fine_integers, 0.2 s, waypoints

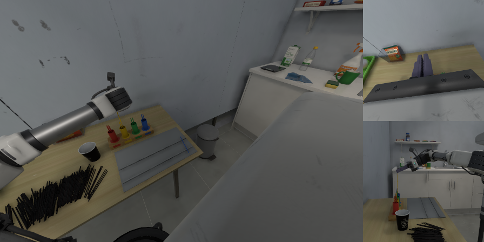R 822 -138 284, 90 -4 -42, -5 -100 0, 3. Base. Camera 234 -56 572, 58 -50 -64, -66 -75 0
82205,-13752,28358,26289,-703,16740,302,0,0,0

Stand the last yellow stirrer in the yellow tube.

82249,-13710,24347,26290,-696,16731,4,-12,6,0
